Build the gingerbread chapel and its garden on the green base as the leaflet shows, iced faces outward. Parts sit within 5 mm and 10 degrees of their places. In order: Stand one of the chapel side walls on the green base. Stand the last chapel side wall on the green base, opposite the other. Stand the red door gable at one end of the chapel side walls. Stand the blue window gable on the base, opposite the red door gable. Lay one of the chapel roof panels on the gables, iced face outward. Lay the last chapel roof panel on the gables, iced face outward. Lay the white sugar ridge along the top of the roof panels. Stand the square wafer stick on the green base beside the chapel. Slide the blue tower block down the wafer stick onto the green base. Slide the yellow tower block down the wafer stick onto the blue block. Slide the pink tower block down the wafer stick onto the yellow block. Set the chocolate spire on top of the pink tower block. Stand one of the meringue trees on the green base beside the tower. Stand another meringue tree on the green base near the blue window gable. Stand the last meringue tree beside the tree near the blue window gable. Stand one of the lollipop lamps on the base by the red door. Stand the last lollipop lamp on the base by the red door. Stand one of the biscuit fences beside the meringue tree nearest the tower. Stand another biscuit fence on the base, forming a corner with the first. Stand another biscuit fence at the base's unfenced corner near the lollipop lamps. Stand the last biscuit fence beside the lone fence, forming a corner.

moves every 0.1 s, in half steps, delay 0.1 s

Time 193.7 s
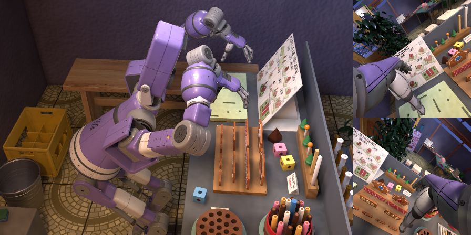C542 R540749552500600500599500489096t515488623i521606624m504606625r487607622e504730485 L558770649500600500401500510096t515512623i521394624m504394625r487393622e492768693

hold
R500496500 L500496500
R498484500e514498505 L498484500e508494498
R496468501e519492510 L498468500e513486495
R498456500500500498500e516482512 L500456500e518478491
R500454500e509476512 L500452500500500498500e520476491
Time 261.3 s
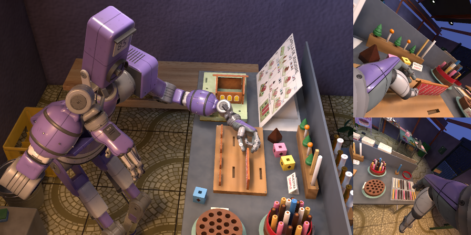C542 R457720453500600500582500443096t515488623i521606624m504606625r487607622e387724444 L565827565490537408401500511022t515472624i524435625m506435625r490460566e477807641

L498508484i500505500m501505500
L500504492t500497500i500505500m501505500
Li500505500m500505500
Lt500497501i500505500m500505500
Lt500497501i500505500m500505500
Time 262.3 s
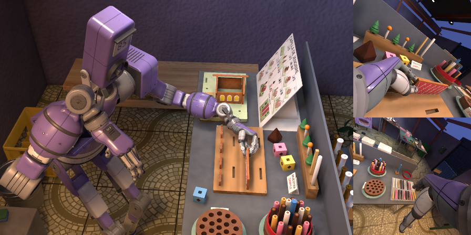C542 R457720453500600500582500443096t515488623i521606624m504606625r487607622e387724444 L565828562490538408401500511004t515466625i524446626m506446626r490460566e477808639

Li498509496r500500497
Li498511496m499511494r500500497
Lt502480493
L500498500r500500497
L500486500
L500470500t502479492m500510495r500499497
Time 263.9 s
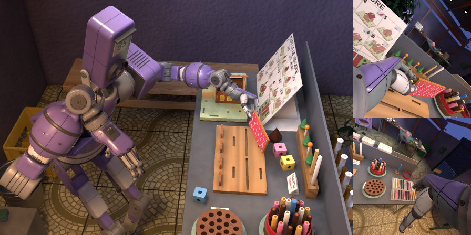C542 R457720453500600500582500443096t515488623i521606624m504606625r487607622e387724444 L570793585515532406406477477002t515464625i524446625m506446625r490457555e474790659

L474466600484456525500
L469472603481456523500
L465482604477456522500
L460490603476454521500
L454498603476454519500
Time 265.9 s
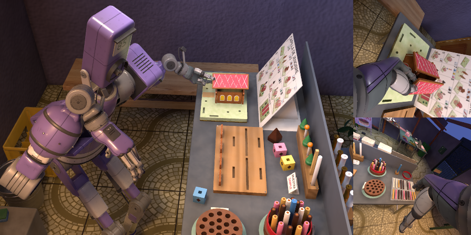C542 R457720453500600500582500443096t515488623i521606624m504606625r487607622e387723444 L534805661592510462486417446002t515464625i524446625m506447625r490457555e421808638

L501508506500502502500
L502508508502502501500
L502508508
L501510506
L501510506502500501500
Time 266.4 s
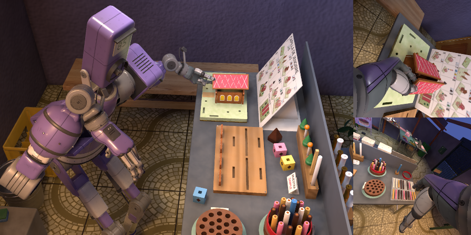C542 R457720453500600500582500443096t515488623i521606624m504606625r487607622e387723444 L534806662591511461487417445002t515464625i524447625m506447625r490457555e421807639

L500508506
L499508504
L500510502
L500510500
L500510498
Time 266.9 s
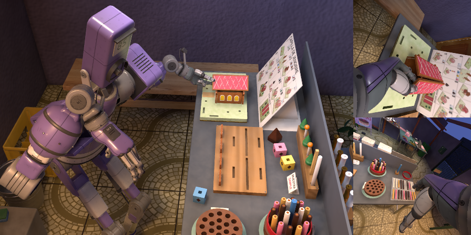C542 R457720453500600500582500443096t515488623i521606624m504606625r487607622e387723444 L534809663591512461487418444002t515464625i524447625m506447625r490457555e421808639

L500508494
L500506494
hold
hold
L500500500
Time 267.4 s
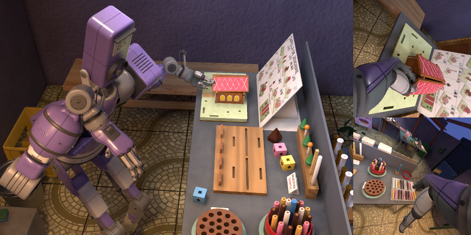C542 R457720453500600500582500443096t515488623i521606624m504606625r487607622e387723444 L534811662591512461487418444002t515464625i525447625m506447625r490457555e421808637

Lt502481493i497509496m500507497
Lt501492498i499504499m500503499
L500498500t500501500i500499500m499500500
Lt500501500m499499500
L500498500t500501500i500498500m500498500
Lt500501500i500498500m500497500
Lt500504500i500495500m500495500r500500501
Lt500508499i501488499m500489499r500502505
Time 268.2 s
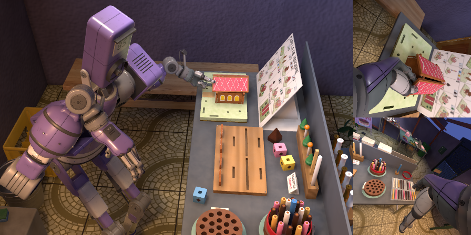C542 R457720453500600500582500443096t515488623i521606624m504606625r487607622e387723444 L534811662591512461487418444008t515467625i524444625m506444626r490457555e421808638

Lt500506499i500487499r500501505
Li500489500m500494500r500501505
Li498494501r500501506
L487498505t500499500
L471496514r500501504
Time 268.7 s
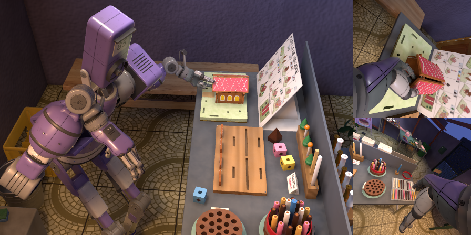C542 R457720453500600500582500443096t515488623i521606624m504606625r487607622e387723444 L534811662591512461487418444026t515473624i524431625m506434625r490459562e421808638

L459486517i500503500
L457472517i501504500
L467442515
L480410509i500502500
L489406505i500501500
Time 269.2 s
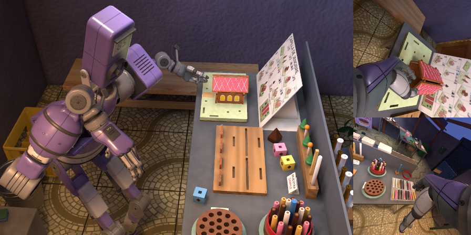C542 R457720453500600500582500443096t515488623i521606624m504606625r487607622e387723444 L524801667592512462487418444024t515472624i524433625m506434625r490460566e413801641

L496422501
L500452500
L500482500
hold
L500500500
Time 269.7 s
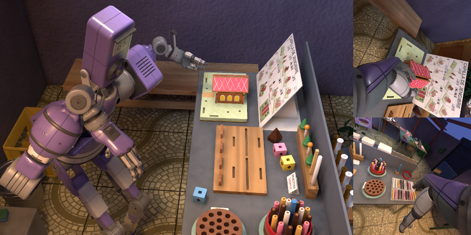C542 R457720453500600500582500443096t515488623i521606624m504606625r487607622e387723444 L523787667591512461487418444024t515472624i524434625m506434625r490460566e414796647

hold
Lt500503501i500496501m500502499
Lt500513502i498484503m499513489
Lt500527501i497471501m499519472
Lt500534499i494468498m500518460
Lt500528497i494477496m501509467
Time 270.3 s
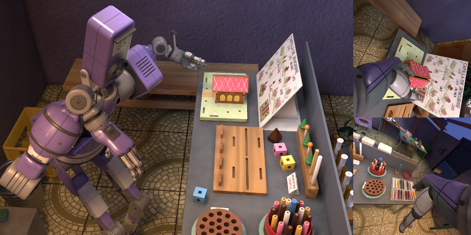C542 R457720453500600500582500443096t515488623i521606624m504606625r487607622e387723444 L523787667591512461487418444044t515490626i522412628m505451605r490460566e414796647

Li494488496m501503480
Li497496498m501502492
Lm500501494
Lm500500496
hold
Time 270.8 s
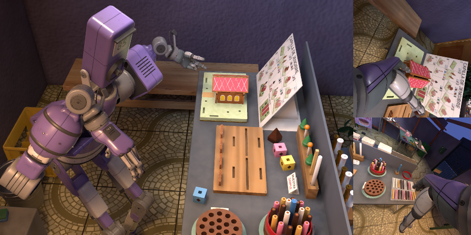C542 R457720453500600500582500443096t515488623i521606624m504606625r487607622e387723444 L523787667591512461487418444070t515512623i515398625m506457576r490460566e414796647

Li500496499
hold
B501499500
B507494500
B516487500
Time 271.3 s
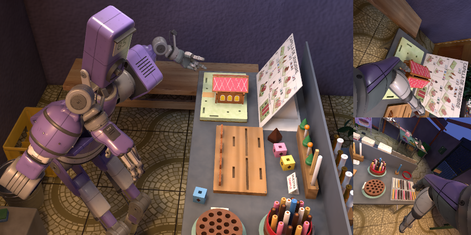C542 R457720453500600500582500443096t515488623i521606624m504606625r487607622e387723444 L523787667591512461487418445072t515512623i515395624m506456574r490460566e414796647

B526479499
B532473499
B534471499
B531474500
B524481500
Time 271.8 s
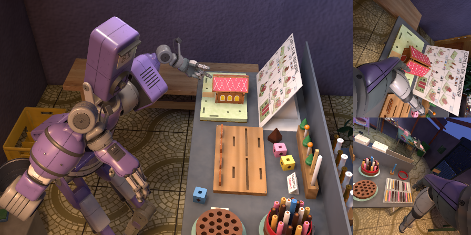C542 R462720433500600500582500443096t515488623i521606624m504606625r487607622e391723427 L529786647591512461487418444072t515512623i515394624m506456574r490460566e419796630

B513489500
hold
hold
hold
hold
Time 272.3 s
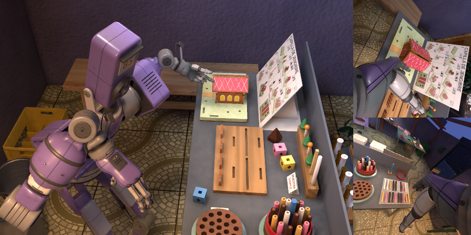C542 R463720428500600500582500443096t515488623i521606624m504606625r487607622e394723419 L530787642591512461487418445072t515512623i515394624m506456574r490460566e421796621

hold
hold
hold
hold
hold
L523502486t500493502i500502501
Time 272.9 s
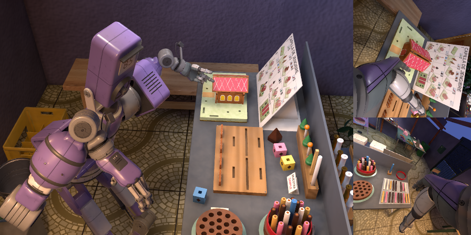C542 R463720428500600500582500443096t515488623i521606624m504606625r487607622e394723419 L530787641591512461487418444072t515512623i515394624m506456574r490460566e421796621

L547504467502500500500t500488502i500507502
L570506443506500499500t500484501i500511501
L584508425512500497500i500512501
L587508414517500494500t500491499i500508499
L588508407523500492500t500490500i500509500
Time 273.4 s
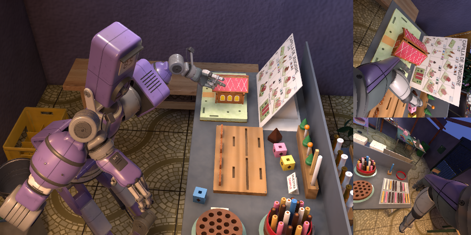C542 R463720427500600500582500443096t515488623i521606624m504606625r487607622e394723419 L544788630591512461486421441050t515497625i515407626m506456574r490460566e432800624

L583508404525500492500t500486500i500511500
L578510403527498491500t500487500i500512500e594528486
L578512401529498491500t500490500i500510500e595532469
L574512402527500491500t500492500i499512500e595542443
L572512397526502489500t500500499i500503500e591536437
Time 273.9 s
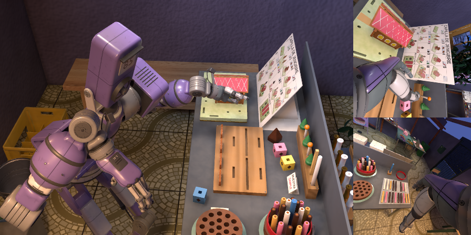C542 R463720427500600500582500443096t515488623i521606624m504606625r487607622e394723419 L567791604593513465480438424026t515480624i515422626m506456574r490460566e458809621

L570514395526500489500t501492498i501510498m500500498r500499498e584522443
L569514398528500489500t500498500i500504500m500499500r500499500e578514443
L568516396528502489500t500497500i500506499m500500499e573510438
L563518393526502489500t501492499i501511498m500500498r500500498e567508431
L562518389526502489500t500501500i500502500m500500501r500501500e563506424
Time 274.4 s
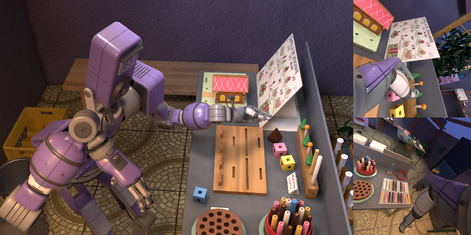C542 R464720427500600500582500443096t515488623i521606624m504606625r487607622e394723419 L587794576594513468475462411015t515474624i515432625m506456573r490459566e481815604

L560520389526502489500i499496501e556502421
L558522388526504489500t499505501e553496418
L555526387526504489500r500500501e548492415
L550528388522502490500e544486412
L543532386518502491500e538482408
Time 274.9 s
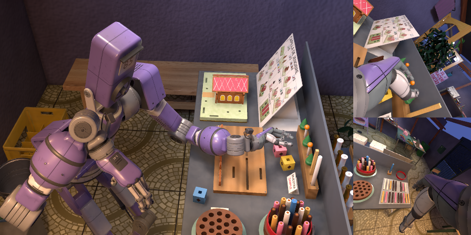C542 R464720427500600500582500443096t515488623i521606624m504606625r487607622e394723419 L603799546595510469470488405016t515475624i515431625m506456574r490460566e497815582

L536534390513502495500e532476407
L526534409508502498500e525476421
L517530438
L508522467
L501508489
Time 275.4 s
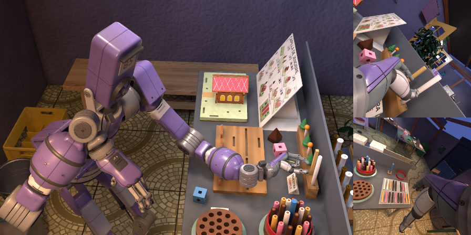C542 R464720427500600500582500443096t515488623i521606624m504606625r487607622e394723419 L612807520595508469469500405017t515475624i515431625m506456574r490460566e505809560

hold
hold
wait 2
L500502502
hold
hold
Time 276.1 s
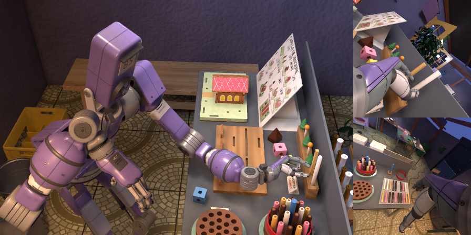C542 R463720427500600500582500443096t515488623i521606624m504606625r487607622e394723419 L612808519595509469469500405017t515475624i515431625m506456574r490460566e505808559

hold
L514502497
L528504495t500497500i500503500
L533502492t500495500i500505500
L529502491i500505500e513480470
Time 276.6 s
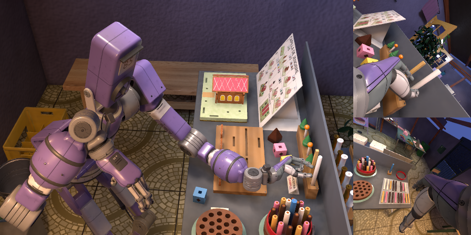C542 R463720427500600500582500443096t515488623i521606624m504606625r487607622e394723419 L616809518595509469469500405015t515474624i515432626m506456574r490460566e507806557

L519502493500500500500t500496500i500506500e503488472
L507502496t500496500i500506500e500496484
Li501506500e499500494
Lt500497500i501506500
Lt500501500
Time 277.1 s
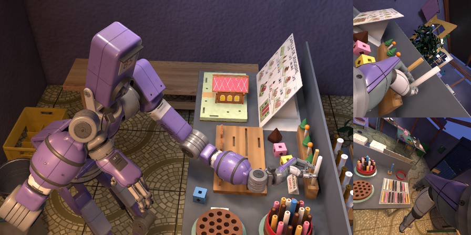C542 R463720427500600500582500443096t515488623i521606624m504606625r487607622e394723419 L619809517595509469469500405005t515469624i516440626m506456574r490460566e508804552

Lt500496499i500505498m500500499
Lt501491498i501508497m500500497r500500498
Lt501487496i501510496r500500497
Lm500500497
Lt501487496i502511496m500500497r500500497
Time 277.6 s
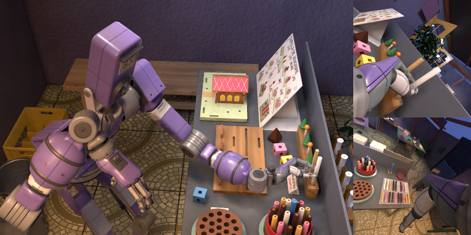C542 R463720427500600500582500443096t515488623i521606624m504606625r487607622e394723419 L619809517595509469469500405003t515468624i516443625m506456572r490460564e508804552

L502498500t501488497m500500497r500500497
Lm500500497
L500498500m500500497r500500497
hold
Lm500500497r500499497
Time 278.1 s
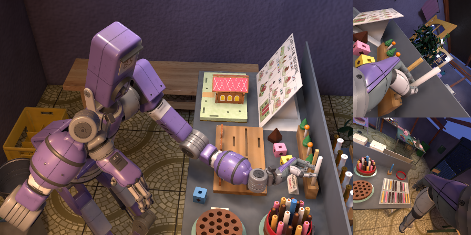C542 R464720427500600500582500443096t515488623i521606624m504606625r487607622e394723419 L620809517595509469469500405003t515467624i516443625m506456567r490460560e508803552

hold
L500492500
L500476500m500500497r500499499
L495464503
L486462510
